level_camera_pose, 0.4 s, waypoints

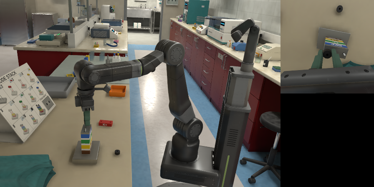R -204 514 956, -1 100 0, 32 0 -95, 23. Base. Camera 664, 2 37 93, 100 -4 0
R449628489499600500532500405023 B500500500

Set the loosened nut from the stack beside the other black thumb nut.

R449624489500600500531500405018
